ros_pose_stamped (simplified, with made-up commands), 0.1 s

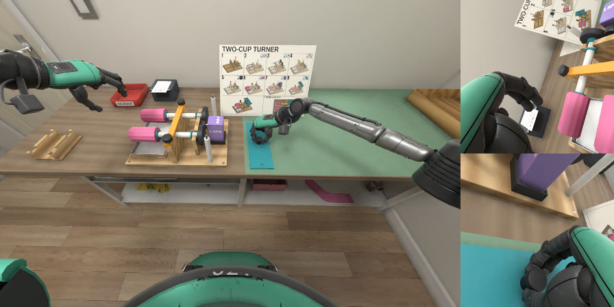R 569 -122 22, 1 0 -100, 50 87 1, 14, tips 15 30 124, 24 60 126, 6 59 125, -10 40 63, -21 40 57. L 523 349 242, 41 7 -91, -68 69 -25, 63, tips 15 -8 124, 23 -85 125, 6 -86 125, -10 -41 66, -22 -39 59. Base. Head 0 46. Camera 123 0 494, 62 0 -78, 0 -100 0
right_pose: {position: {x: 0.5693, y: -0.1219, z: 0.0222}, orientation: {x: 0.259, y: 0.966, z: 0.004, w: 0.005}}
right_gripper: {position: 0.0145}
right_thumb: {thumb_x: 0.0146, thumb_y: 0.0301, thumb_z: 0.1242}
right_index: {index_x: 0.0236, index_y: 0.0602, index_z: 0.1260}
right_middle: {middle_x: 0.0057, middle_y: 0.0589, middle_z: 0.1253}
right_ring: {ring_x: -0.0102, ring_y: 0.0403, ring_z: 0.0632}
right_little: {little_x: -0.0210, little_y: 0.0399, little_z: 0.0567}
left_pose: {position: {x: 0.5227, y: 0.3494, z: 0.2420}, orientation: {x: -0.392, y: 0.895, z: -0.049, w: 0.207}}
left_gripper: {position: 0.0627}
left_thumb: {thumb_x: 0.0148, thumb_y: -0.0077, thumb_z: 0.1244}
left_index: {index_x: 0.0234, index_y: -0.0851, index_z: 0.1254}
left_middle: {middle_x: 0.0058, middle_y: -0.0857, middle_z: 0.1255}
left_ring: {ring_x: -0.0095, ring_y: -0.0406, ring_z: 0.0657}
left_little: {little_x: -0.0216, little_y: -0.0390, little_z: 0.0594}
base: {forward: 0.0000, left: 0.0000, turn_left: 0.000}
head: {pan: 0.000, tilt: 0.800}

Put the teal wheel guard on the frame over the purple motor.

right_pose: {position: {x: 0.5693, y: -0.1219, z: 0.0220}, orientation: {x: 0.259, y: 0.966, z: 0.003, w: 0.005}}
right_gripper: {position: 0.0000}
right_thumb: {thumb_x: 0.0167, thumb_y: 0.0480, thumb_z: 0.1182}
right_index: {index_x: 0.0221, index_y: 0.0502, index_z: 0.1228}
right_middle: {middle_x: 0.0057, middle_y: 0.0507, middle_z: 0.1214}
right_ring: {ring_x: -0.0102, ring_y: 0.0403, ring_z: 0.0593}
right_little: {little_x: -0.0210, little_y: 0.0398, little_z: 0.0550}
left_pose: {position: {x: 0.5228, y: 0.3494, z: 0.2420}, orientation: {x: -0.392, y: 0.895, z: -0.049, w: 0.207}}
left_gripper: {position: 0.0629}
left_thumb: {thumb_x: 0.0149, thumb_y: -0.0070, thumb_z: 0.1245}
left_middle: {middle_x: 0.0059, middle_y: -0.0859, middle_z: 0.1255}
left_ring: {ring_x: -0.0096, ring_y: -0.0408, ring_z: 0.0650}
left_little: {little_x: -0.0215, little_y: -0.0389, little_z: 0.0589}
base: {forward: 0.0001, left: 0.0001, turn_left: 0.000}
